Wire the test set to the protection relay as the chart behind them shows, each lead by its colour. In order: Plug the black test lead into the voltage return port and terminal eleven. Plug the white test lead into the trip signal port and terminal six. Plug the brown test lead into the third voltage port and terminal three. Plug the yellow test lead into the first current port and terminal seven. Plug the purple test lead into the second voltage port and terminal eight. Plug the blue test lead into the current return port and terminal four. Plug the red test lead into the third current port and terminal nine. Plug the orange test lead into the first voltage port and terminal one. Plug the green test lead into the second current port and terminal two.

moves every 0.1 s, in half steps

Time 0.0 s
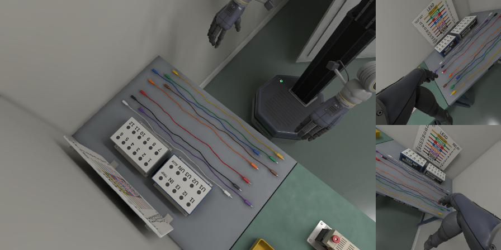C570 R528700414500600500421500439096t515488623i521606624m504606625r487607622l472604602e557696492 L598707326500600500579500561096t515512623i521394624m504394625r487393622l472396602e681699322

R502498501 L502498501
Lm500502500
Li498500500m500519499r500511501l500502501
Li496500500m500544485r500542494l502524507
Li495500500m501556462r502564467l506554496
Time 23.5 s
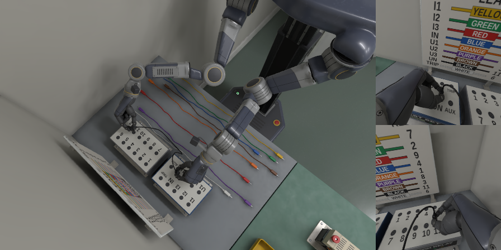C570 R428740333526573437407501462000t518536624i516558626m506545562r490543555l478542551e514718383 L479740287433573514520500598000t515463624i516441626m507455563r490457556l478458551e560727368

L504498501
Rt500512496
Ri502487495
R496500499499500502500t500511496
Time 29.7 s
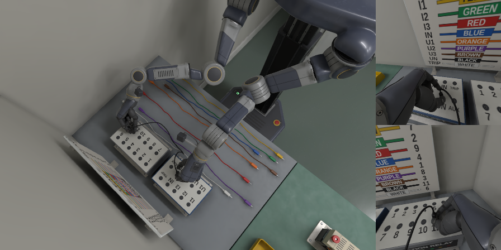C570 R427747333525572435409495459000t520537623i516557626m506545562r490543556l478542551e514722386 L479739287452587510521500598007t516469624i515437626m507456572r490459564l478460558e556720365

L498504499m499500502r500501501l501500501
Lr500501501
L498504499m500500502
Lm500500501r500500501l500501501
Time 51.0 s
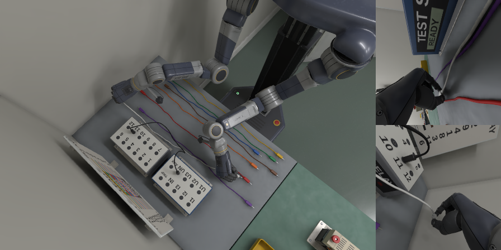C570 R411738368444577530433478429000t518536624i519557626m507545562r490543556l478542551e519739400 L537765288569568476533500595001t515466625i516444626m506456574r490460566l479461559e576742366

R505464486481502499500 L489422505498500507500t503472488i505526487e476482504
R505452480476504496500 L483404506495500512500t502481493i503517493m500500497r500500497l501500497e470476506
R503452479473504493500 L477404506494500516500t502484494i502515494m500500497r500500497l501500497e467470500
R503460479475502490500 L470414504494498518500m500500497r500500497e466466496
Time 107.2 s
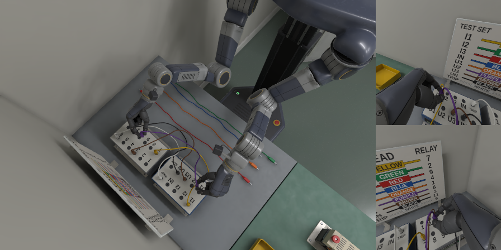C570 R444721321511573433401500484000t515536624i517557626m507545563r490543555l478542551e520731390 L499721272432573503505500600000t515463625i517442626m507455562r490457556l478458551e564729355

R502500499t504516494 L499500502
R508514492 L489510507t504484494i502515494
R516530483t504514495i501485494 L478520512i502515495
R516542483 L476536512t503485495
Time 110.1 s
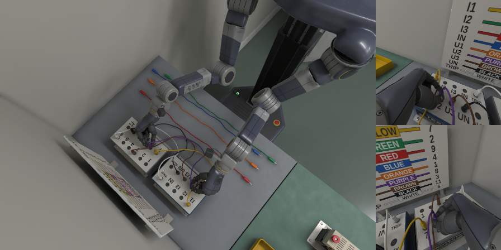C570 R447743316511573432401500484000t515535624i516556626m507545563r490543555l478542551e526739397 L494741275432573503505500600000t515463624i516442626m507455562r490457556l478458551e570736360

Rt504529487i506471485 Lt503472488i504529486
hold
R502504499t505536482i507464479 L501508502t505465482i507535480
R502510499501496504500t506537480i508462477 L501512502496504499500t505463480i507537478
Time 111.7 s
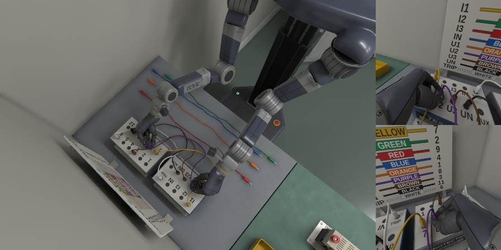C570 R447745315511572432403492477000t517536624i517557626m507545564r490543557l478541552e526742400 L494744274431572503512507599000t516463624i516442626m506455564r490458558l478459552e573739360

R503498503t499494500i499507499r500497508l500499505 L507498502500500500500t499507501i499495500m500500507r500502505
R503480512t498493500i498508499l500499504 L513482503t499508501i499494500m500500505r500501503l500501504
R501460520502500501500t498493501i498507500m500500502r500500505 L519462503499500498500t499508501i499494500m500500503r500500502
R500452523512496507500t499496501m500500502l500500502 L520452507495504487500t500504500m500500502l500500502
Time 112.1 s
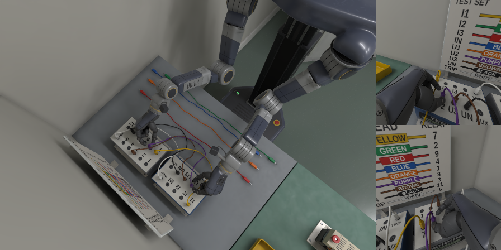C570 R447740318510573433403491476010t515529624i515564625m506544570r490540565l478540557e526741399 L496739275432573503512508599009t515471625i515436625m507456571r490460563l478461557e573739360

R502456522524492512500t500500501i500500501m500500502l500500502 L519456509489508474500t500501500m500500502r500500502
R500460525529492515500t500501500i500499500m500500502 L519460509486508469500t500499500i500499500m499500502r500500502l500500502
R500462531531492517500m500500502 L521462511488508468500i500501500m499500502r500500502
R502462539531490517500m500500502 L527462516488510468500m500500502
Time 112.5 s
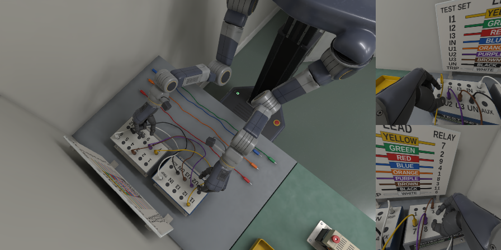C570 R447732325504587451406486468010t515530625i515564625m506544572r490540566l478540558e522738396 L501731277451587499521513597010t515471625i515435625m506456573r490460565l478461559e569735357

R501462545529490517500l501499501 L530462519488510468500l501500501e484482494
R502466553529490517500m500500502 L535468524488510468500i500501500m500500501e487484497
R503468559531490515500 L538470527488510468500
R501472568531492515500 L543474530488508468500
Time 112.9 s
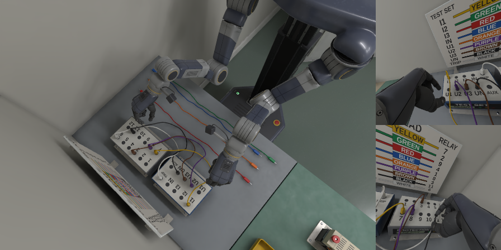C570 R447725338495596472411483458009t515530624i515564625m506544574r490540566l479539559e518735396 L510724282474596492532516593009t515470625i515436625m506456574r490459566l479461560e567732356

R501478574531492517500 L548478533488508468500
R500484581531490517500 L553484536488510468500
R502488586531490515500 L557490537488510468500
R501494593529492515500 L560496540488510468500
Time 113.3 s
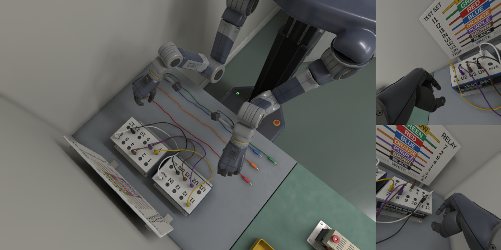C570 R446722357484599495416483448009t515530624i515564625m506544575r490540566l479539559e514737400 L523722289496599483542517589009t515470625i515436625m506456574r490459566l479461560e569734357

R502500595529492517500 L561502542488508468500
R502508597531492515500 L563508542488508468500
R502514597531492515500e505526536 L563514543488508470500
R502520595529492515500 L561522544490508470500
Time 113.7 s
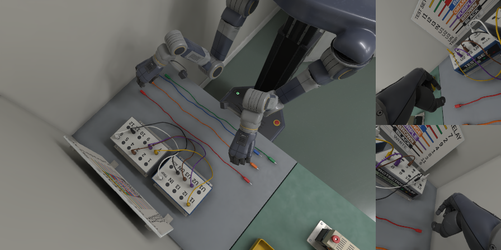C570 R445724379471595515422486439009t515530624i515564625m506544575r490540566l479539559e514742408 L537724298518595473551514585009t515470625i515436625m506456574r490459566l479461560e575741360

R502526595528492513500 L561528542490508470500
R501534593528492513500 L560536540488508470500
R502542588529492515500 L558544539488508470500
R503550584529492515500 L555552537488508470500
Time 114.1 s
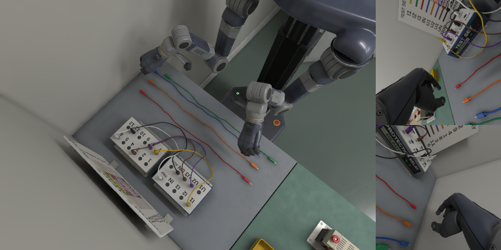C570 R445733400460585533427492432009t515530624i515564625m506544575r490540566l479539559e521750421 L550732307537585463559509580009t515470625i515436625m506456574r490459566l479461560e588749364

R502558580529492515500 L551562536488508470500
R502568570529490517500 L544572532490508470500
R503576559529490517500 L538578527490508470500
R503578543522494513500 L528578522492506477500
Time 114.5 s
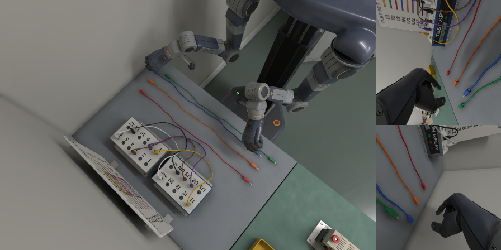C570 R445748415448571547433499426009t515530624i515564625m506544575r490540566l479539559e538757438 L560748313552572454565501576009t515470625i515436625m506456574r490459566l479461560e608756370

R503572526512496507500 L518572514494504485500
R502556514505498503500 L510558506
R502540506502500501500 L505540503
R502520501 L502520501
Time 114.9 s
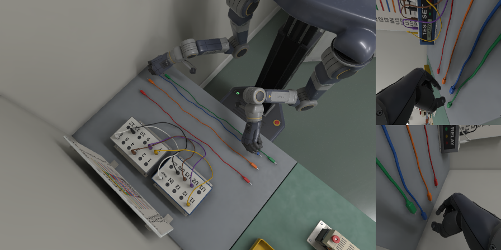C570 R445759418445568549434501425009t515530624i515564625m506544575r490540566l479539559e548757446 L562759314555568452566500575009t515470625i515436625m506456574r490459566l479461560e619757372

hold
R502498501
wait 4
L502500499
hold
hold
hold
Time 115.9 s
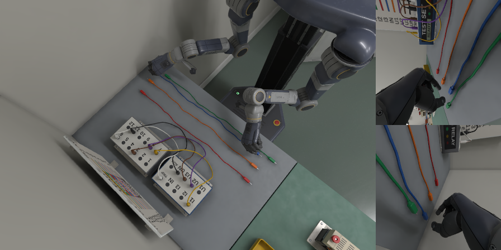C570 R445759418445568549434500425009t515530624i515564625m506544575r490540566l479539559e549757446 L562759314555568452566500575009t515470625i515436625m506456574r490459566l479461560e619757372

R504512499 L498510501500502500500
R506524498500498500500 L496524499498504501500
R506528498 L496530499498504501500
R504526499498498501500 L498530501
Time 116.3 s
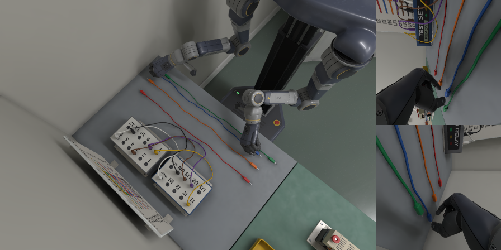C570 R445764418445568548434500425009t515530624i515564625m506544575r490540566l479539559e551757448 L561764314554568450568500574009t515470625i515436625m506456574r490459566l479461560e621757372

R502522501 L499522498
R501516502 L499512496
R500510500 L497506497
R502506501 L497504497
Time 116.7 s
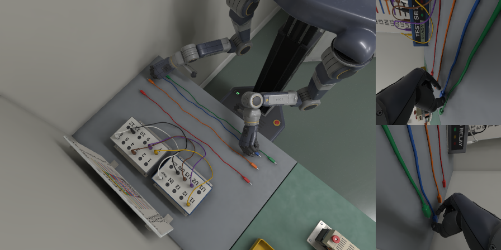C570 R445768417445569548435500424009t515530624i515564625m506544575r490540566l479539559e552756449 L560767313554568450568500573009t515470625i515436625m506456574r490459566l479461560e622757372

R502502501 L499504498
Rt501500500 L500502500
hold
hold
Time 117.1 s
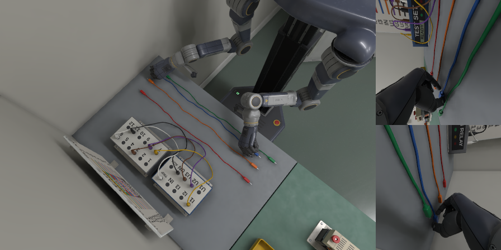C570 R445768418445568547435500424009t514530624i515564625m506544575r490540566l479539559e553756449 L560768313554568450568500573009t514470625i515436625m506456574r490459566l479461560e622757372

Rt501505500i501496500 Lt501494500i501505500
hold
Ri501495500 Lt501494500i501506500
Rt500505500i500494500 L502502501t501494500i501507500
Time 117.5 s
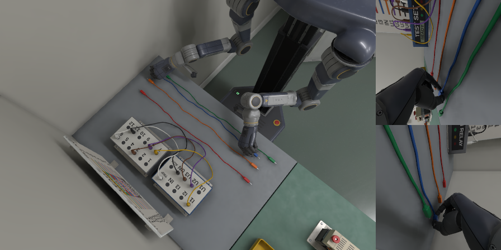C570 R445768417444568547435499424004t515534624i515562626m506544575r490540566l479539559e553756449 L559768313553568450568501573002t515465625i516439626m506456574r490459566l479461560e622757372

R502502501 Lt500495500i501507500
Rt500504500i501494500 Lt500498499i500504499
Rt501506498i501491497m500500499 Lt502486494i503516493m500500498r500500499l500500499
Rt503519492i504479491m500500497r500501498l500500498 Lt503473488i505528486m500500497r500500497l500500497
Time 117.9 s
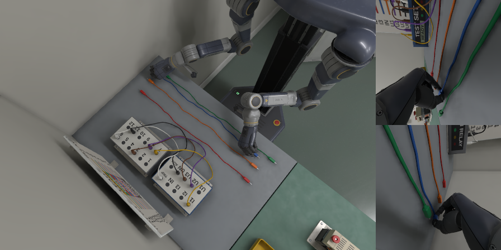C570 R445768417444568547435499424000t515536625i516559626m506544574r490540566l479539559e553756449 L559768313553568450568501573000t515463624i516441626m506456573r490459565l479461559e622757372

Rt504530485i506468483r500500497 Lt505466482i508535480
Rt505533483i507467482m500500497l501500497 Lt504467483i507534481m500500497r500500497
Rt504532484m500500497r500500497 Lt505468484m500500497r500500497l501499498
Ri507466482m500500497r500500497l501501497 Lm500500497l501499498
